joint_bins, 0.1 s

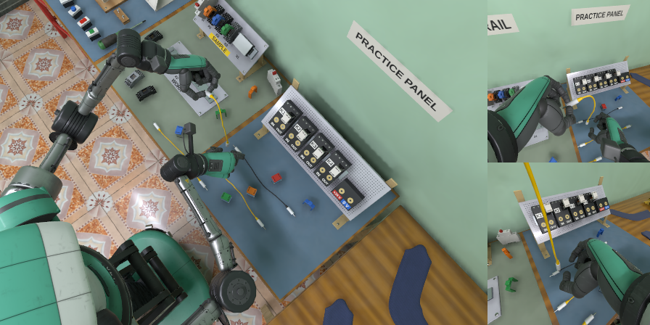R joints 81 6 -75 91 23 -102 134, 570 93 132, 42 37 -83, 63 -78 -3, 11, tips 18 28 107, 18 66 107, 6 44 75, -10 40 66, -22 39 59. L joints 75 38 -23 92 70 -91 44, 593 180 329, -1 -57 -82, -100 1 0, 1, tips 17 -35 106, 19 -55 108, 7 -45 63, -10 -43 56, -22 -42 51. Torso joints 218. Base. Camera 382 -212 1125, 19 23 -95, 77 -64 0

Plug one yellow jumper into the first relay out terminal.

128 127 128 126 128 128 128 32 128 128 128 128 128 128 128 128 128 128 128 128 128 128 128 128 128 128 128 128 128 128 0 128 128 128 128 128 128 128 128 128 128 128 128 128 128 128 128 128 128 128
